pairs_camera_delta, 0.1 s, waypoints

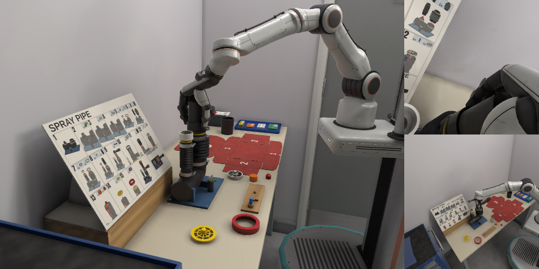R -23 -49 1175, 5 92 40, -73 -24 64, 64, tips 22 25 176, 30 109 178, 5 111 178, -18 102 172, -39 107 156. Base. Camera 586, 1 -95 -32

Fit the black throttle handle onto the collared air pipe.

position x=+1 y=+12 z=+5 rotation rx=+0.9 ry=+0.1 rz=-0.3 grip=-14 thumb thumb_x=+2 thumb_y=+36 thumb_z=-9 index index_x=-1 index_y=-23 index_z=-4 middle middle_x=+1 middle_y=-16 middle_z=-5 ring ring_x=+0 ring_y=+0 ring_z=+0 little little_x=+0 little_y=+0 little_z=+0 | base forward=+0 left=+0 turn_left=+0.0
